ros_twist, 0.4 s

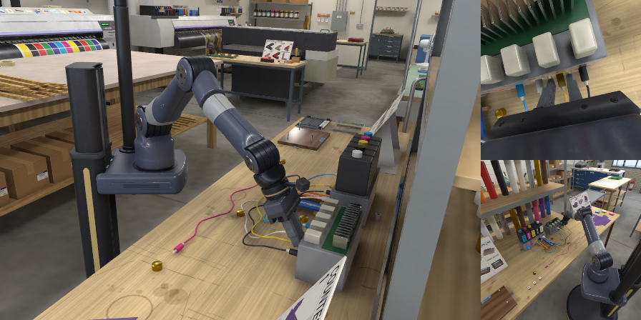R 477 -564 62, 43 -23 -87, -49 -87 -1, 24. Base. Camera 249 -1365 585, 9 93 -37, 100 -8 4

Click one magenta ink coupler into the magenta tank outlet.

twist: {linear: {x: -0.070, y: 0.074, z: 0.077}, angular: {x: 0.00, y: 0.00, z: 0.28}}
gripper: {position: 0.024}
cmd_vel: {linear: {x: -0.001, y: 0.000}, angular: {z: -0.001}}
